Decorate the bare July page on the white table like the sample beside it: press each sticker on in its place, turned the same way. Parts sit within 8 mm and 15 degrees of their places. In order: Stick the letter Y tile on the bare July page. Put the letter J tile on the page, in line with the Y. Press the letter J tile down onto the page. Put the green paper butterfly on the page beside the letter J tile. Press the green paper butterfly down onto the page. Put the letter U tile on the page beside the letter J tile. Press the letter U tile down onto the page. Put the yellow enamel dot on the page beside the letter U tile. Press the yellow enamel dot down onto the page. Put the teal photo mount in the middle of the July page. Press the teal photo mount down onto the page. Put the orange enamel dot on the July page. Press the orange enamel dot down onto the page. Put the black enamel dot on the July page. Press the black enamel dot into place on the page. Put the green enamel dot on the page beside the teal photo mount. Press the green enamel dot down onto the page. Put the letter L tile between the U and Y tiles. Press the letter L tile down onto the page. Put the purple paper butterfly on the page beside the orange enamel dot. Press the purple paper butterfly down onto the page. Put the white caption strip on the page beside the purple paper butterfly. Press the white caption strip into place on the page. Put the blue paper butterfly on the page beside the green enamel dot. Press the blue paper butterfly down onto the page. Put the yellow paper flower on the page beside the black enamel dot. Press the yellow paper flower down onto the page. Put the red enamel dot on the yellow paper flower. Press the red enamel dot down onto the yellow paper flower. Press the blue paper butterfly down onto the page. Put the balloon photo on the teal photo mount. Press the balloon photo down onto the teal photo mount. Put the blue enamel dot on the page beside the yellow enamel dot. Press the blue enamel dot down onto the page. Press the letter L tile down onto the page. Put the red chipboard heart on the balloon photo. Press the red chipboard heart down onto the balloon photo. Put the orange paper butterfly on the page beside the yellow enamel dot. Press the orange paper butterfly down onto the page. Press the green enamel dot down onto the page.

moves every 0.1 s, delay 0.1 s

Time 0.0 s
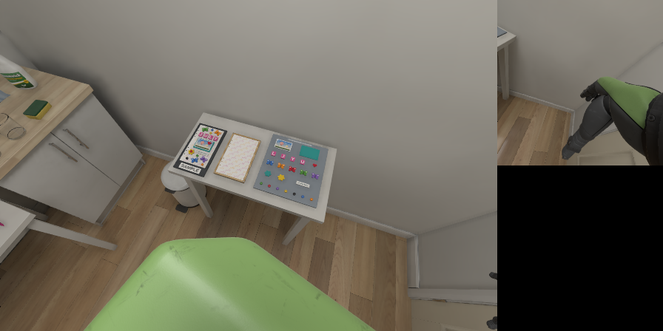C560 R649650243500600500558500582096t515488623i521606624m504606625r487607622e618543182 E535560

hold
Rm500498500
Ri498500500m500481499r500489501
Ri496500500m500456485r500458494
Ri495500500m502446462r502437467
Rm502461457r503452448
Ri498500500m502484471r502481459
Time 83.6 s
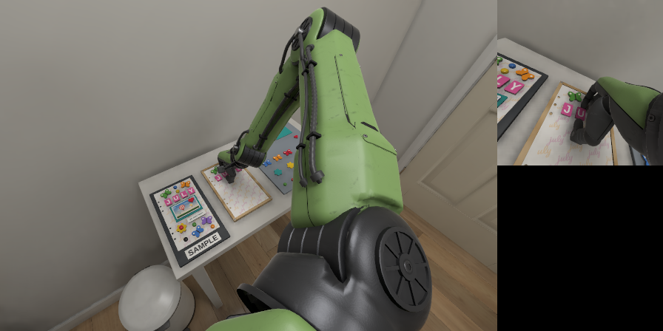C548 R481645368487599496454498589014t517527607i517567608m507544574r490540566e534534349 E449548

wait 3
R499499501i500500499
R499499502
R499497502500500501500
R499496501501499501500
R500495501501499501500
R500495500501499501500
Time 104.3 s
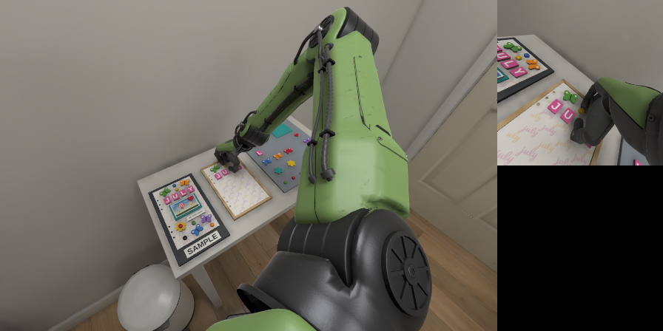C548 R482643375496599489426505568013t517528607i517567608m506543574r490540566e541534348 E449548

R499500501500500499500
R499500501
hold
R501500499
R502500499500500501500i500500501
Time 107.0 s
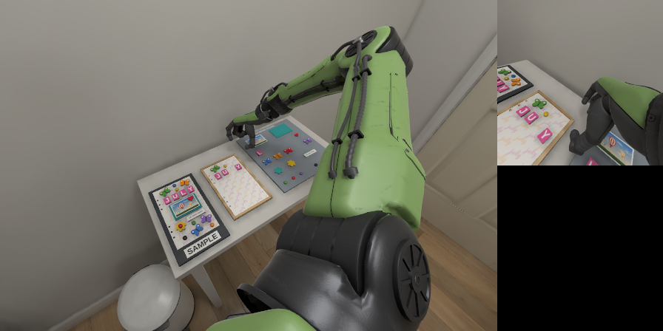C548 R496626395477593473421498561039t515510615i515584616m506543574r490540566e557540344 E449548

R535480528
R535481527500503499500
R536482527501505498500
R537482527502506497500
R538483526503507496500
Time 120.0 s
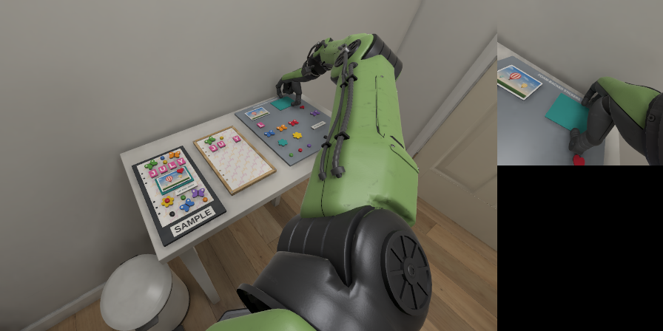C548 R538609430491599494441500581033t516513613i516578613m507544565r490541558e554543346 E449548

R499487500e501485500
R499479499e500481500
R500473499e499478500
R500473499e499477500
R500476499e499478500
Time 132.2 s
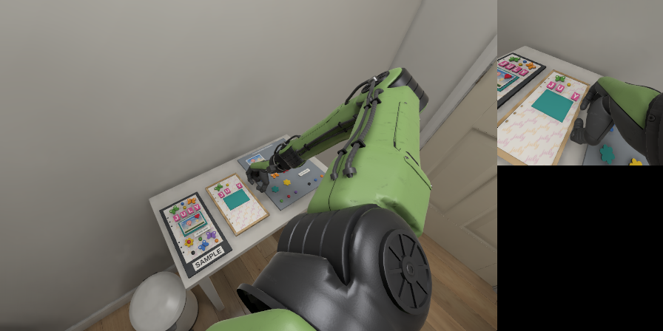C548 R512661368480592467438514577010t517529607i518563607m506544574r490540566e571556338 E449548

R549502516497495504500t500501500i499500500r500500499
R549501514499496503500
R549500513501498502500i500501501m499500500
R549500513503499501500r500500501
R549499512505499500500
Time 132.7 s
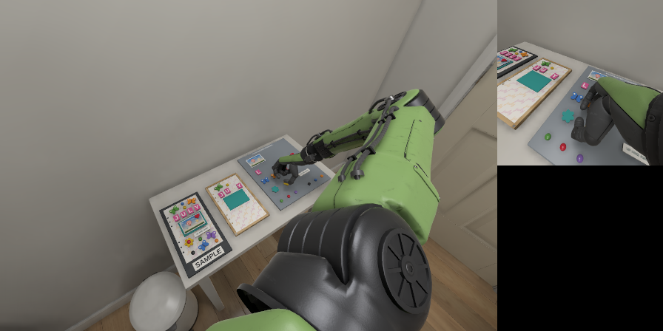C548 R539662376477590464432512572008t517530607i518564608m506543574r490540566e578563331 E449548

R549500511506500498500
R549501511507502497500
R549502511508503496500
R547504510509504495500
R540507509509504493500
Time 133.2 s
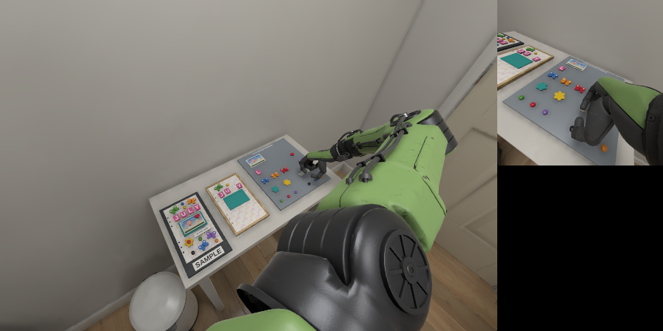C548 R566663383481595477434505575008t517530607i518564608m506543574r490540566e584569325 E449548

R531509507508505493500
R520508505506504494500
R511505503503503496500
R504502502501501498500
R501501501501500499500
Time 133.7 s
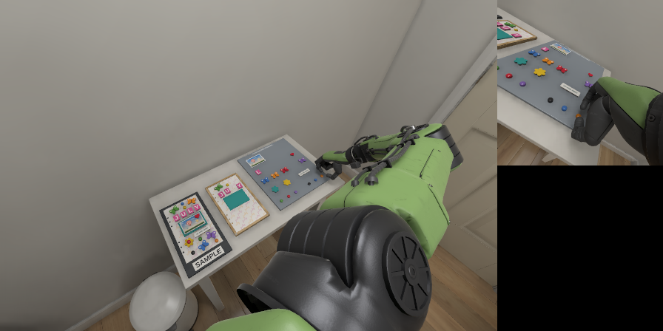C548 R579666386489599488440503580008t517530607i518564608m506543574r490540566e585571322 E449548

hold
hold
R497507502502502498500
R494513505505504496500
R495512504505504496500
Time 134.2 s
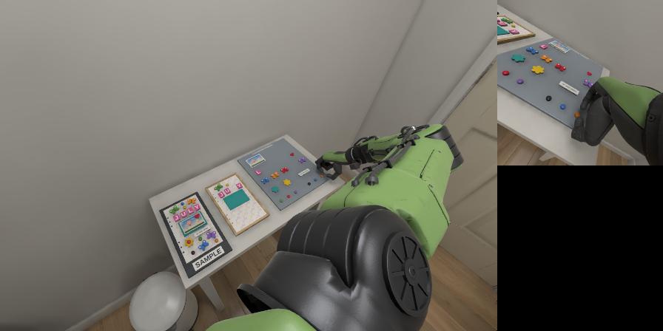C548 R578669387491599491441502581008t517530607i518564608m506543574r490540566e586573322 E449548

R498509501503502497500
R500506499502501498500
R500504500
R500501500501501500500
hold
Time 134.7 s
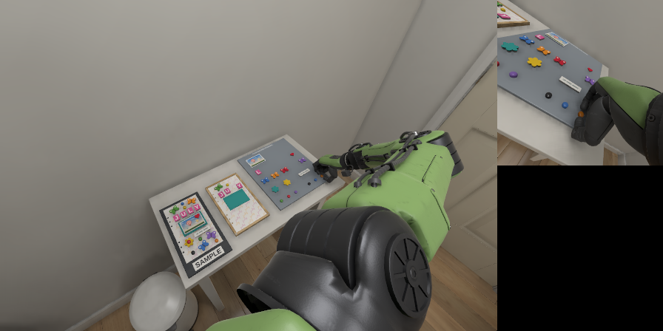C548 R578672388495600496444500583008t517531606i518563607m506543574r490540566e586574321 E449548

hold
Rt500504500i500496500
Rt500505500i500495500
Ri500495500
Ri500495500
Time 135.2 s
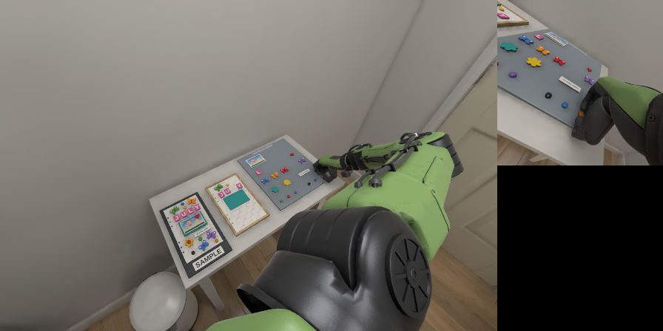C548 R578673388495600497445500583002t517534606i518560608m506543574r490540566e587574320 E449548

Ri500495500
Rt500498499i500499499
R500501500t501501498i501498498m500500499r500500498
Ri501497498m500500497r500500497
Rt500503499i500497499r500500497
R500498500499499500500i500496499m500500497r500500497
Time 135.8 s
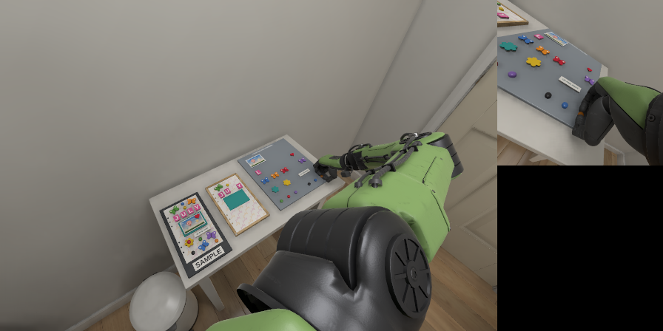C548 R578673388495600497445500583001t518534605i519557607m506543572r490540565e586574320 E449548

R500496500498498501500t500504499m500500497r500500497
R500491500496498502500t500505498i501495498m500500497r500500497
R500487501496497503500t501504499i501496499m500500497r500500497
R500490500497498502500t500503499i500497499m500500497r500501498
Rm500501498
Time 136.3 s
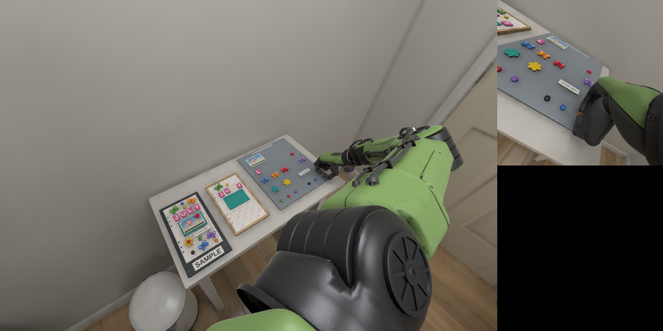C548 R578669388492599492442502581001t517534606i519557608m506543568r490540560e586572322 E449548

R500499499
Ri501497498
R500499500
R500497500e500498499
R500495499e500495499
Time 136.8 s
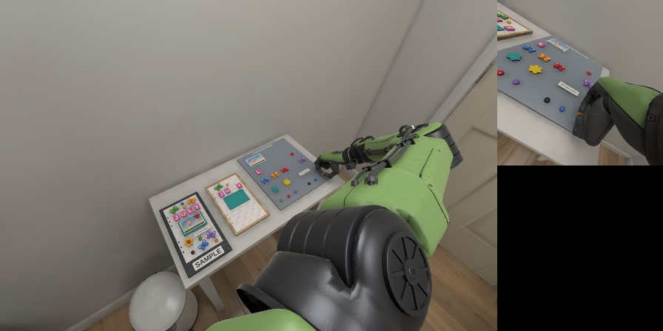C548 R578668388492599491442503581001t517534607i519557608m506544566r490541559e585571323 E449548

R499495499e500496499
hold
hold
hold
R496498498498499501500
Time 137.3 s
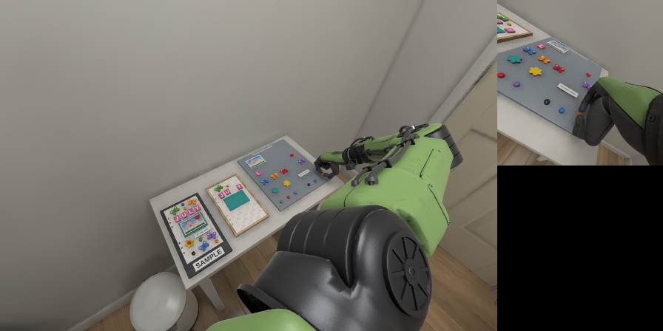C548 R578668388492599491442502581001t517534606i519557608m506544566r490541559e585571323 E449548

R490495494495498502500
R479495489492496503500
R469497485490495503500
R460500482489494503500
R455501481490494502500
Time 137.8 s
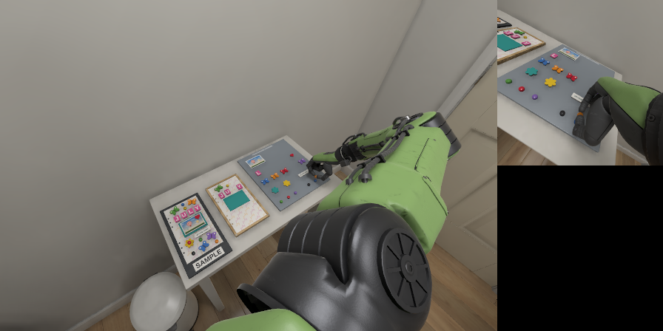C548 R564667381488596476435511575001t517534607i519557608m506544566r490541559e582566327 E449548

R453502481493493502500t501504498m500500501
R453502482496493502500i500496498r500501500
R453502482498494501500t501503498i500497498
R452502482500495500500
R451501481502495500500
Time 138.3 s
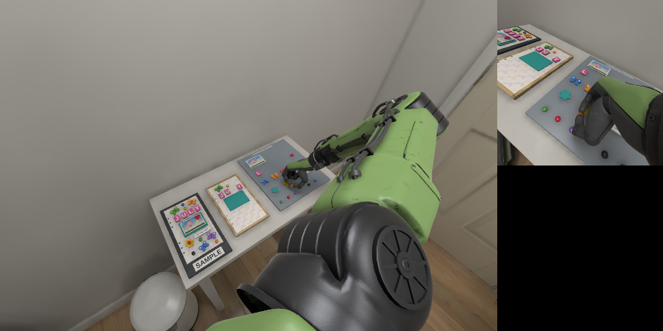C548 R541668372489594467427515567001t518534606i518557608m506544566r490542559e578561332 E449548

R452500480504496501500
R455500478507498501500
R459500475509500500500
R467500474510504499500
R475500473511507498500
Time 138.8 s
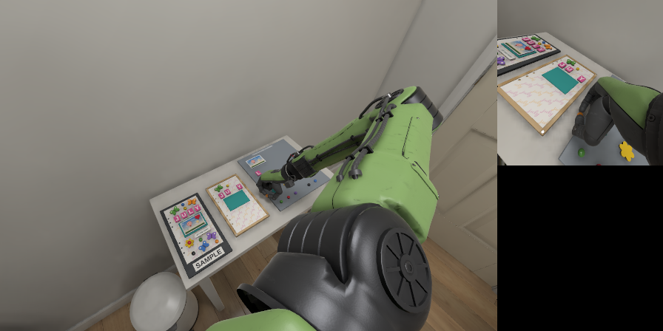C548 R516668359491598480426507567001t518534606i518557608m506544566r490542559e576561333 E449548

R485500473510510498500
R493501474509512498500t500504498
R500502479506512497500t500505498i501496498m500500499r500500499
R504503484503510497500t500504498m500500498
R504504490502507497500
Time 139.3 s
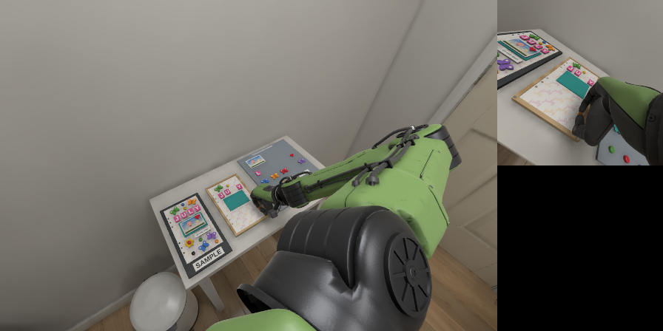C548 R512669348493600495439500580001t518534606i519557608m506544566r490542558e585572323 E449548

R503504494501505498500t500503499i500497499
R502504498500502500500m500500501
R501506499500501501500r500500501
R500506500501500501500
R500504500t500502499i500498499
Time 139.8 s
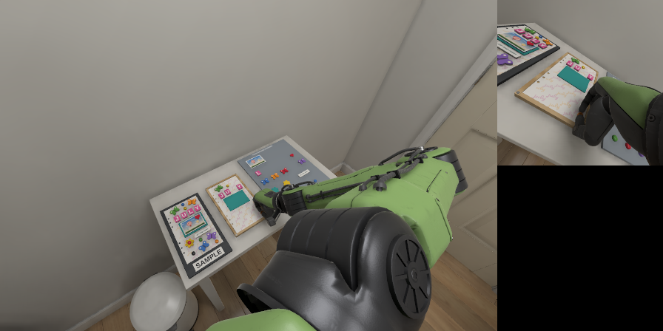C548 R514671345494600497445499583001t518534606i518557608m506544565r490542558e589579315 E449548

Rt500501500i500499500
Rt500499500i500501500r500500499
Rt500497501i500502500
Rt500496500i499505499
Rt500498500i499505500m500499503r500499504
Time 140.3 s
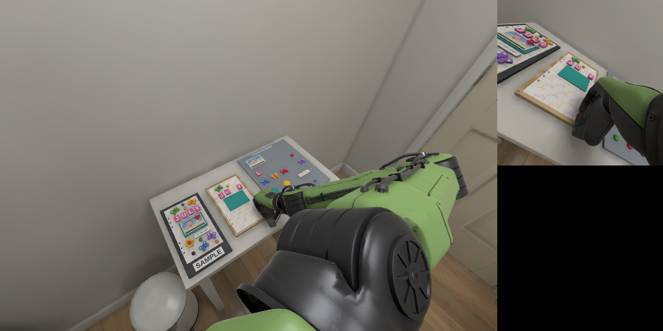C548 R514672345493600497444498583005t517532607i518559608m506544566r490542558e589581313 E449548

Rm500499504r500499505
Ri500501500m500500506r500499505
Rm500500505r500499504
R500498500
R500496498499501499500t500496500i500504500m500500502r500500502
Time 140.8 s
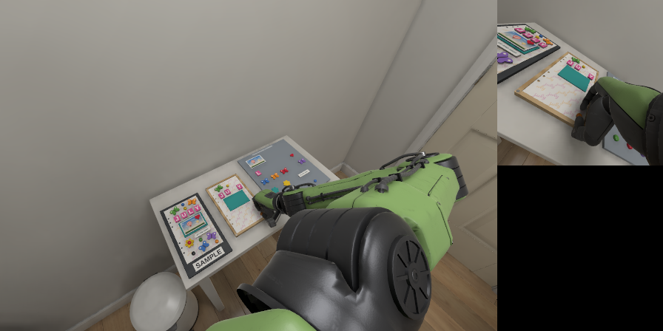C548 R514672346494600497444499583007t517531607i518562608m506543572r490540565e589581313 E449548

R505495491496503497500
R509496485494504496500
R507498489m500500501
R503500496
R501501499499500500500
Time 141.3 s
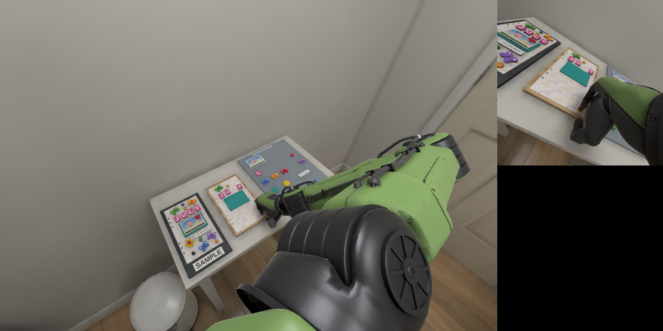C548 R516670341497600492448506585012t517528607i518566608m506543574r490541566e588574319 E449548

hold
hold
hold
R500501501
R500502502501500500500
R500503501501500501500
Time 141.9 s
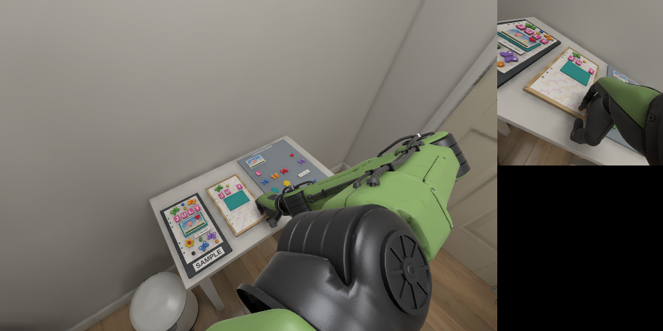C548 R517671341497600491448506585012t518528607i518566608m506543574r490541566e588574318 E449548

R500504500501500501500
hold
hold
R500501500i499500500
hold
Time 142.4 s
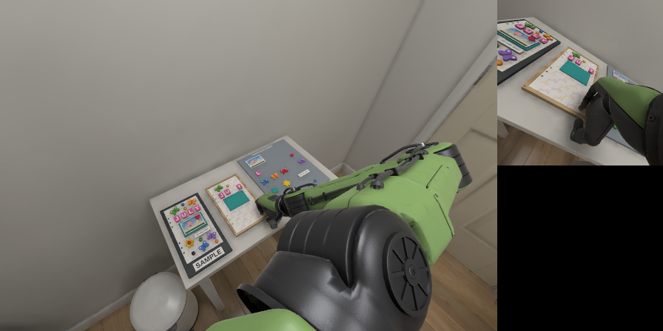C548 R516672342496600493448504585012t518528607i518566607m506543574r490541566e589577316 E449548

hold
R501500499
R501499500
R501500500i500500501
R500501500
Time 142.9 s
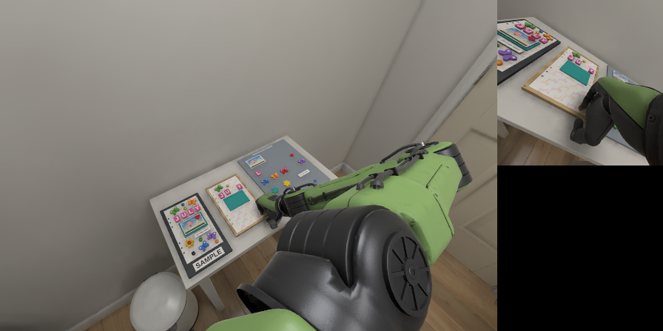C548 R517672341496600493448504585012t518528607i517566607m506543574r490541566e589577316 E449548

hold
hold
hold
R500499499
R501498499499500499500
R501498500i499501501
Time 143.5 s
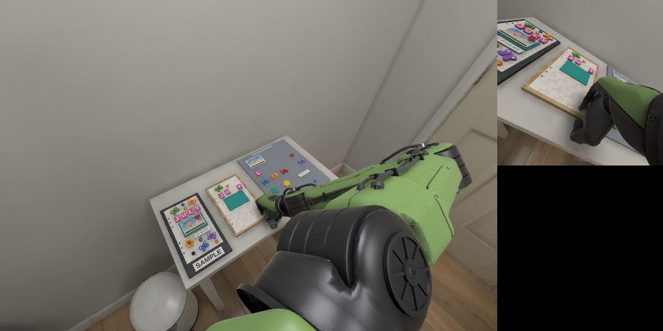C548 R516672341496600493448504585012t518528607i517566608m506543574r490541566e589576317 E449548

R500499500
R500501499i500500499
R500503499501500501500
hold
Ri500500501
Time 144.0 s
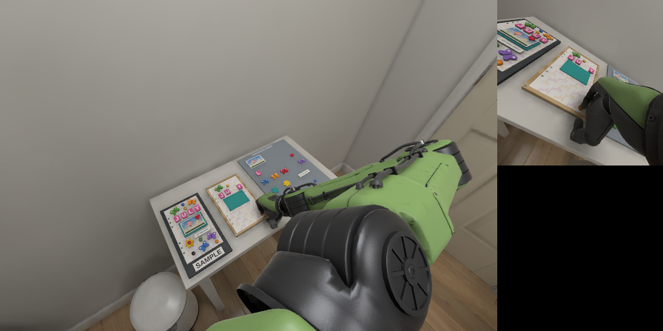C548 R516672341496600493448504585012t518528607i518566607m506543574r490541566e589577315 E449548

R500499500
R500497500499500499500
hold
hold
R500502500
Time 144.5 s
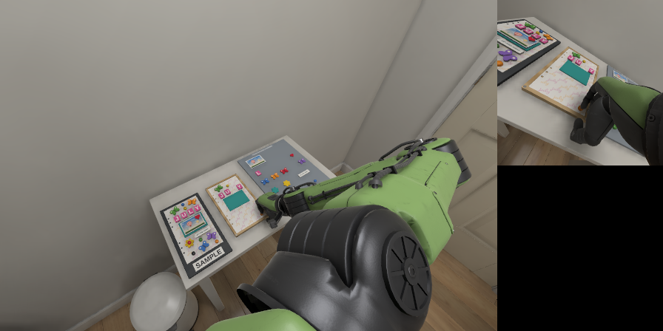C548 R517671341497600492448505585012t518528607i517566608m506543574r490541566e589575317 E449548

R500503500501500501500e503507493
R500502500
hold
R501499500499500499500
R500498500
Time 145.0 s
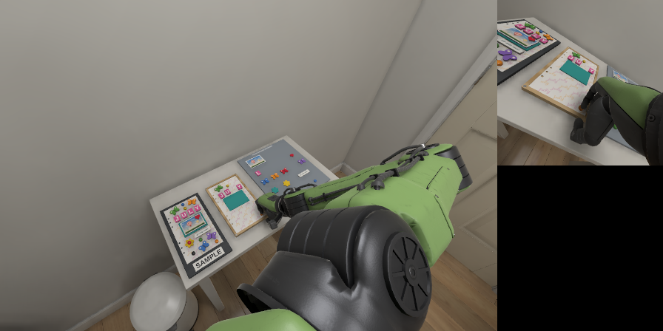C548 R516672342496600493448504585012t518528607i518566607m506543574r490541566e589576317 E449548

R500498500
hold
R500501499
R500503500501500501500
R500503500
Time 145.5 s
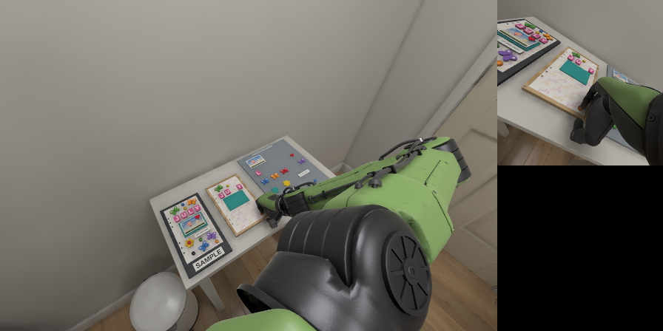C548 R517671341496600492448505585012t518528607i517566608m506543574r490541566e589575317 E449548

R500501500
R500498500499500499500
R500496500
R500496500499500499500
R500497501
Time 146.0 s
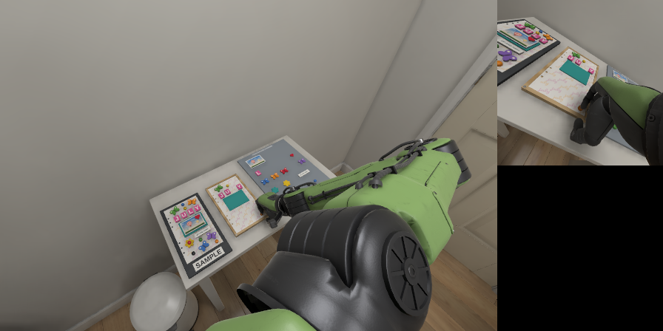C548 R517671341497600492448505585012t518528607i517566608m506543574r490541566e588574319 E449548

R496499506501499502500
R493502510503498504500
R495505508503498503500
R498506503503500502500
R499505500
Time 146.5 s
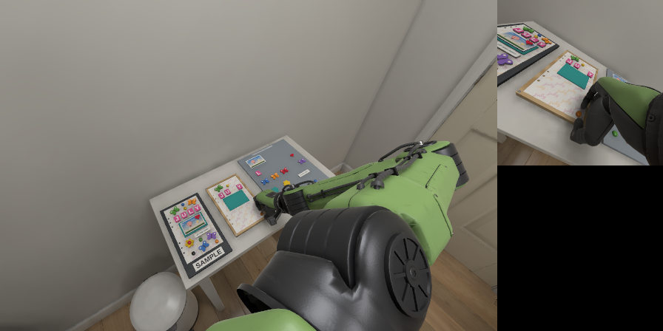C548 R515672345493600495446501584012t518528607i517566608m506543574r490541566e589580314 E449548

R500503498
hold
R501500498
hold
R500500499500500500500
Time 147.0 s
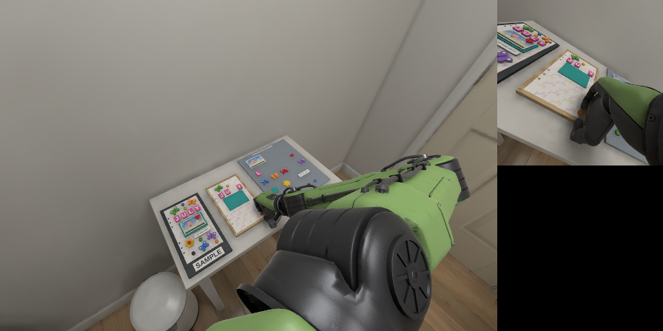C548 R515673344493600495447500585012t518528607i517566608m506543574r490541566e590581312 E449548

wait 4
R501500499
hold
hold
R500499500500500500500
hold
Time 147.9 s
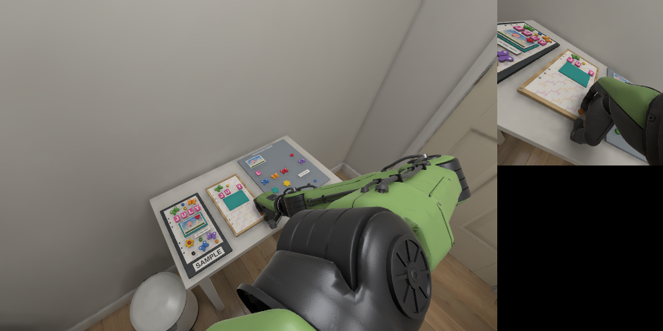C548 R515673344493600495447500585012t518528607i517566608m506543574r490541566e590581313 E449548

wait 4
R500500499
hold
hold
hold
R501500499
R501500499499500500500
hold
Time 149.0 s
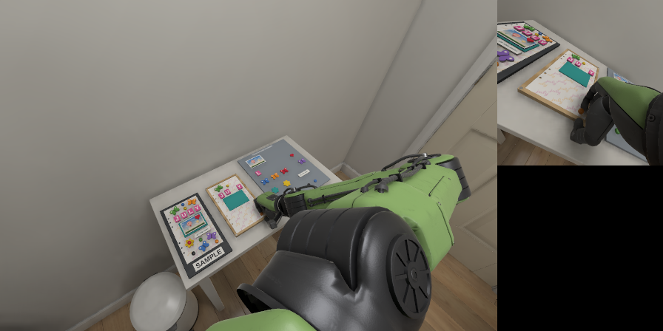C548 R515673343493600495447501585012t518528607i517566608m506543574r490541566e590581312 E449548

hold
R499500501501500500500
R499500502i500499499
hold
hold
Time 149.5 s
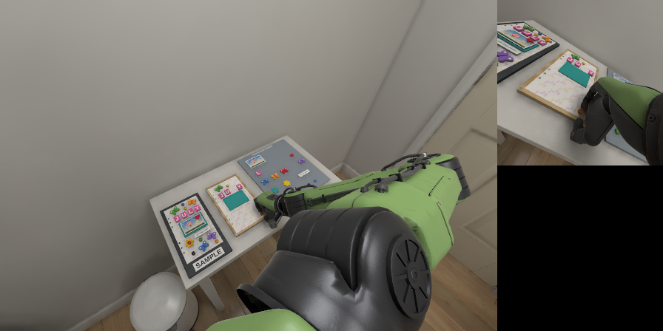C548 R515673344493600495447500585012t518527607i517566607m506543574r490541566e590581313 E449548

R500500499
R501500498
hold
R500499499500500500500
Ri500500501
hold
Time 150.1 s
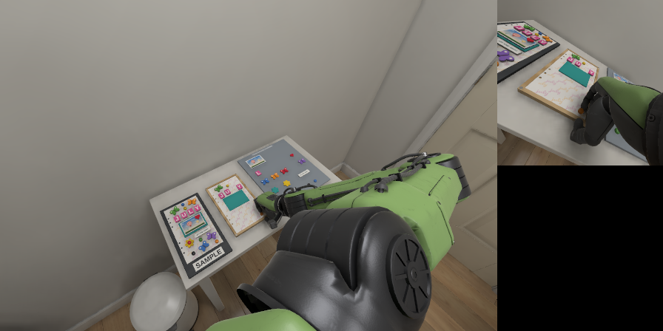C548 R515673343493600495447501585013t518527607i517567608m506543574r490541566e590581313 E449548

hold
R500500501
R499499502
R499497502
R499496501499500500500
R499495500498500500500
R499495500498500500500
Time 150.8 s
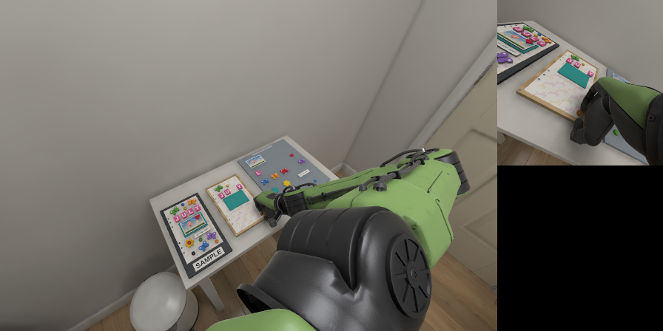C548 R515672344493600494447501585013t518527607i517566608m506543574r490541566e589577316 E449548

R500494500498500499500
R500494500499500498500t500502500i500499500
R498496503499498499500t500503499i500497499m500500499
R496498505498495501500t500503500m500501500
R496499510497492503500t500502499i500497499
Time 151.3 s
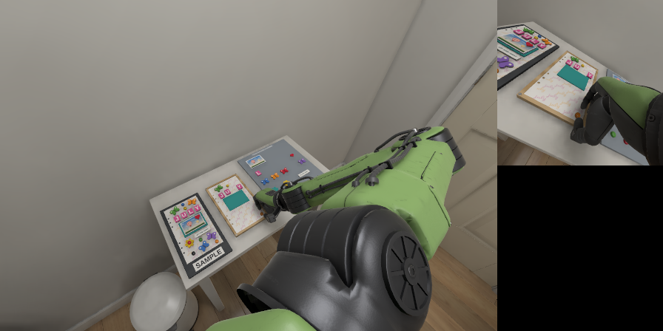C548 R514669345495599492446504584010t518529606i517565608m506543574r490541566e586571322 E449548

R496500514495489504500t500501500i500499500m500500501
R499501518494488505500t500500499i500498499m500500499
R504501520493488505500t500499500i500500501m500499500
R512500520492489504500m500500501
R520499520492490504500t500500501m500500501
